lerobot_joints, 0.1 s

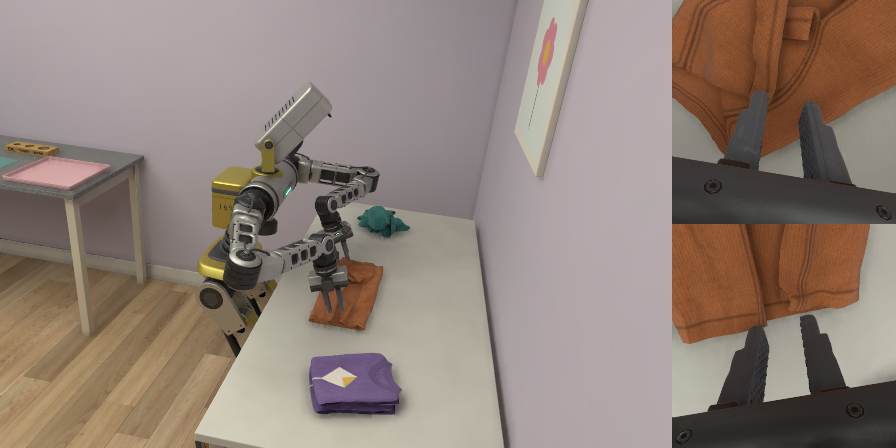R joints 78 77 -89 140 -115 78 -31, 339 -258 844, 29 0 -96, 95 12 29, 26. L joints 85 18 -95 131 -115 99 55, 309 35 853, 34 6 -94, -79 -52 -32, 25. Torso joints 334. Base. Camera 514 -1608 1735, -13 90 -41, 98 18 8
{"right_j1.pos": 77.8, "right_j2.pos": 76.9, "right_j3.pos": -88.6, "right_j4.pos": 140.4, "right_j5.pos": -115.1, "right_j6.pos": 78.1, "right_j7.pos": -31.0, "right_grip.pos": 23, "left_j1.pos": 84.9, "left_j2.pos": 17.7, "left_j3.pos": -95.1, "left_j4.pos": 131.4, "left_j5.pos": -114.7, "left_j6.pos": 99.3, "left_j7.pos": 55.0, "left_grip.pos": 23, "t1.pos": 334.1, "forward.pos": 0.0, "left.pos": 0.0, "turn_left.pos": 0.0}

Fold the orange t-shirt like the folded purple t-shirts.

{"right_j1.pos": 79.7, "right_j2.pos": 76.4, "right_j3.pos": -87.7, "right_j4.pos": 140.0, "right_j5.pos": -110.9, "right_j6.pos": 79.5, "right_j7.pos": -38.8, "right_grip.pos": 23, "left_j1.pos": 87.9, "left_j2.pos": 16.8, "left_j3.pos": -93.3, "left_j4.pos": 127.4, "left_j5.pos": -109.1, "left_j6.pos": 97.5, "left_j7.pos": 57.3, "left_grip.pos": 23, "t1.pos": 332.2, "forward.pos": 0.0, "left.pos": 0.0, "turn_left.pos": 0.0}
